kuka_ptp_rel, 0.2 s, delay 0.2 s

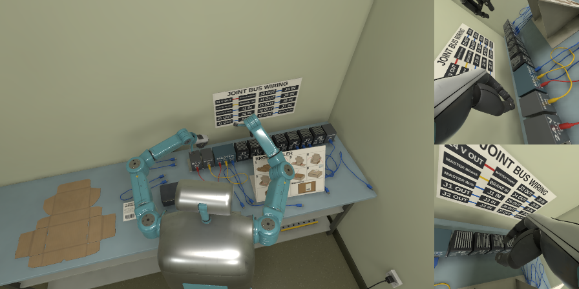R joints 88 20 -51 71 37 -100 52, 646 -196 338, 1 3 -100, 94 -35 0, 14, tips 14 27 124, 16 68 125, 6 44 74. L joints 96 30 -86 83 76 -57 -1, 611 102 247, 20 15 -97, -61 80 0, 0, tips 15 -42 124, 17 -53 126, 7 -44 68. Torso joints 353. Base. Camera -377 -123 1492, 63 8 -78, 7 -100 -5

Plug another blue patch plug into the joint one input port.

R: PTP_REL {A1 0.06, A2 -0.13, A3 -0.06, A4 0.10, A5 -0.06, A6 -0.16, A7 0.14}
R: GRIP(13.6)
L: PTP_REL {A1 -0.02, A2 0.28, A3 0.04, A4 0.25, A5 0.03, A6 0.05, A7 -0.02}
SET_base({forward 3.6, left -16.6, turn_left -3.65})
